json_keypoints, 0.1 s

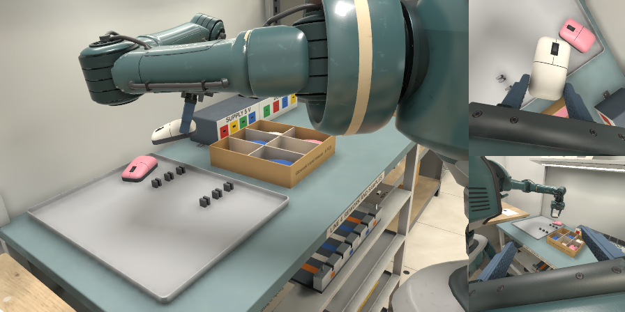R 327 -240 323, 4 100 -7, 93 -1 38, 110. L 446 460 157, 0 33 -95, 100 5 2, 57. Base. Camera -413 337 455, 91 2 -41, -1 -100 -7
{"right": {"points": [323.2, -359.5, 331.6, 267.2, -239.5, 298.8, 387.7, -240.4, 347.7]}, "left": {"points": [446.1, 420.8, 270.4, 484.9, 461.8, 157.7, 408.1, 457.9, 156.2]}, "base": [0.0, 0.0, 0.000]}

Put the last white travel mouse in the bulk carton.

{"right": {"points": [323.2, -359.7, 331.5, 267.3, -239.6, 298.7, 387.8, -240.5, 347.6]}, "left": {"points": [453.0, 376.0, 272.8, 495.6, 399.0, 157.1, 423.2, 408.5, 155.4]}}
